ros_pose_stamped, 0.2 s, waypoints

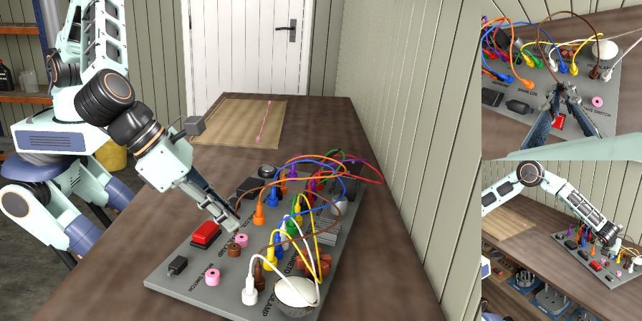R 528 -463 91, 64 9 -76, 14 -99 0, 10. Base. Camera 600 -1015 446, -8 91 -40, 100 9 0
pose: {position: {x: 0.5283, y: -0.4628, z: 0.0914}, orientation: {x: -0.936, y: -0.065, z: -0.345, w: 0.027}}
gripper: {position: 0.0103}
base: {forward: 0.0000, left: 0.0000, turn_left: 0.000}

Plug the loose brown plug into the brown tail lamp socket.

pose: {position: {x: 0.5279, y: -0.4633, z: 0.0864}, orientation: {x: -0.936, y: -0.065, z: -0.345, w: 0.028}}
gripper: {position: 0.0000}
base: {forward: 0.0001, left: -0.0001, turn_left: 0.000}
